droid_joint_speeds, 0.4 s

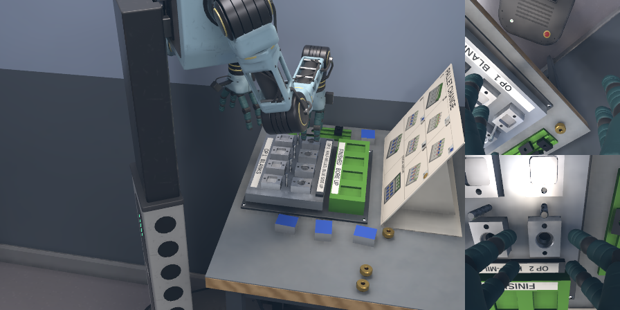R joints 18 0 -55 86 15 -97 -4, 352 30 53, 0 -1 -100, 51 86 -1, 49, tips 19 -33 131, 19 33 131, -19 33 131, -19 -33 131. L joints -32 21 -43 139 -8 -101 -26, 162 101 104, 0 0 -100, -33 94 0, 112, tips 19 66 131, 19 -66 131, -19 -66 131, -19 66 131. Torso joints 939. Base. Camera -257 -1297 922, 23 81 -55, 96 -29 -3

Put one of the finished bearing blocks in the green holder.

[-0.01, -0.02, -0.03, -0.18, -0.03, 0.19, -0.02, 0.55, 0.000, 0.000, 0.000, 0.000, 0.000, 0.000, 0.000, 0.000, 0.000, 0.000, 0.000, 0.000, 0.00, 0.00, 0.00, 0.00, 0.00, 0.00, 0.00, 0.00, 0.000, 0.000, 0.000, 0.000, 0.000, 0.000, 0.000, 0.000, 0.000, 0.000, 0.000, 0.000, 0.000, 0.000, 0.000, 0.000]
